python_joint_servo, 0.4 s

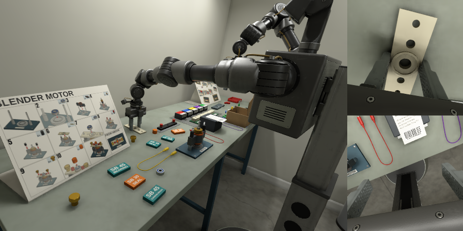R joints 142 12 -118 128 -46 31 -154, 376 -94 289, 0 0 -100, 0 -100 0, 110. L joints 87 12 -127 31 -65 29 125, 683 320 13, 0 0 -100, 13 -99 0, 46. Torso joints 775. Base. Camera -152 878 447, 66 -68 -32, -68 -72 11
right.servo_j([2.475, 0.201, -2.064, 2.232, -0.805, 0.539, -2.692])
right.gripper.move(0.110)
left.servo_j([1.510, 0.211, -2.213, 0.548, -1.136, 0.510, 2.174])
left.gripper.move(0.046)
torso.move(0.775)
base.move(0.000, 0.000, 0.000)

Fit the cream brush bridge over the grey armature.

right.servo_j([2.476, 0.200, -2.062, 2.234, -0.804, 0.539, -2.689])
left.servo_j([1.581, 0.324, -2.080, 0.814, -1.198, 0.354, 2.198])
left.gripper.move(0.036)
base.move(0.000, 0.000, -0.001)
